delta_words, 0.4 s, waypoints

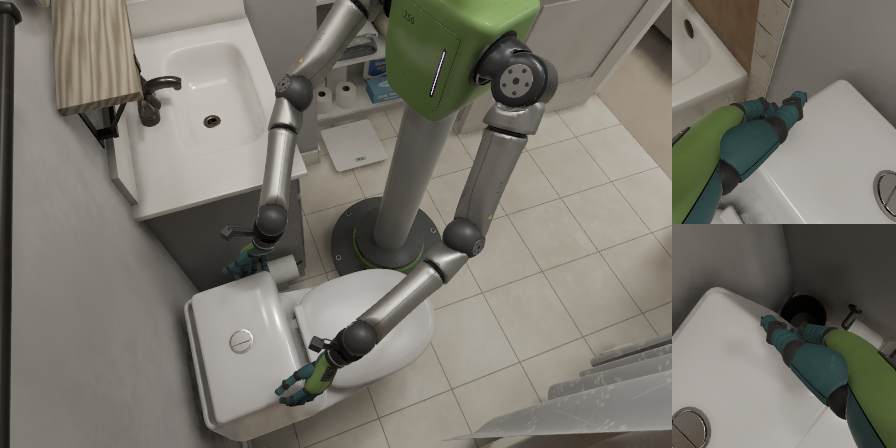R -191 1036 373, -2 66 -75, -50 64 58, 15, tips 69 88 87, 31 112 119, 6 124 124, -19 117 118, -43 99 102. L -76 1050 162, -69 66 30, 11 -31 95, 18, tips 69 -87 86, 30 -116 118, 5 -124 124, -20 -118 118, -43 -99 102. Camera 1364, 3 88 47, 100 -3 0

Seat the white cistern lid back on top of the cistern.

R left 9 up 10 near 27 tipnear 5 ccw 1 tipright 2 close 15t500500500i496498501m501485506r502480506l507484505 L left 38 up 2 away 9 tipaway 2 cw 3 tipleft 2 close 16t500500500i500500500m505535508r508534508l500500500
